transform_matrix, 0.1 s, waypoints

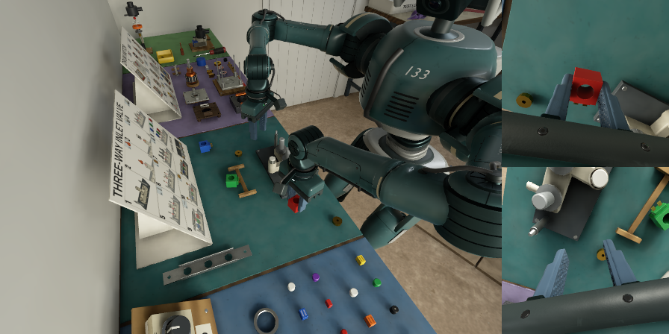R 407 -164 120, 0 0 -100, 79 61 0, 45. L 394 90 60, 0 0 -100, 25 -97 0, 31. Base. Camera 636 442 617, -22 -67 -71, -94 34 -3
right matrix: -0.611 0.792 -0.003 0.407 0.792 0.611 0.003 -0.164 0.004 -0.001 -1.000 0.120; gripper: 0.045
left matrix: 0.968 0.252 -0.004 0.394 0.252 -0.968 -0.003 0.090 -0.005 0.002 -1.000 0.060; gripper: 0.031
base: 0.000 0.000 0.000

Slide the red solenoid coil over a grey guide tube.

right matrix: -0.852 0.523 -0.001 0.507 0.523 0.852 0.003 -0.211 0.002 0.002 -1.000 0.090
left matrix: 0.979 0.202 0.004 0.405 0.202 -0.979 -0.004 0.001 0.003 0.005 -1.000 0.090; gripper: 0.026
base: 0.001 0.000 -0.001
